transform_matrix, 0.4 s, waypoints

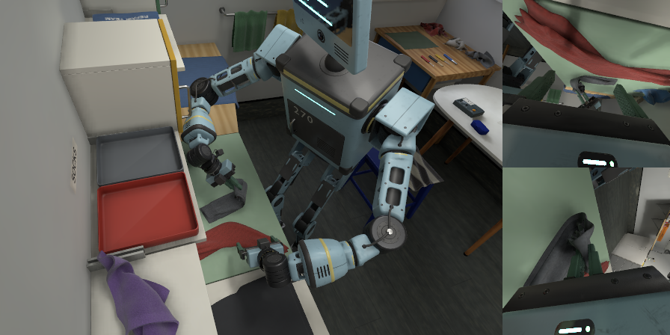R 383 -89 61, -41 60 -68, -58 40 71, 9. L 502 134 79, -36 -66 -67, 88 -48 0, 110. Base. Camera 910 406 1012, -51 -42 -75, -72 69 10
right matrix: -0.697 -0.585 -0.415 0.383 -0.692 0.398 0.602 -0.089 -0.187 0.707 -0.682 0.061; gripper: 0.009
left matrix: 0.318 0.879 -0.355 0.502 0.585 -0.477 -0.656 0.134 -0.746 0.001 -0.666 0.079; gripper: 0.110
base: 0.000 0.000 0.000

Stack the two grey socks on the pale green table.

right matrix: -0.598 -0.491 -0.633 0.398 -0.795 0.260 0.549 -0.097 -0.105 0.832 -0.545 0.050; gripper: 0.005
